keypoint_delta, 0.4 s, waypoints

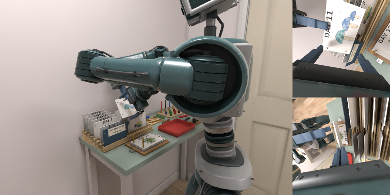R -112 215 936, 41 84 -35, -63 54 56, 2. L -99 245 842, -60 60 53, 45 80 -40, 110. Base. Camera 452, 0 23 97, 100 1 0

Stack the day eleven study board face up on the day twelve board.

R499505495503496497510492492 L496504503493495505498490500 B499500499
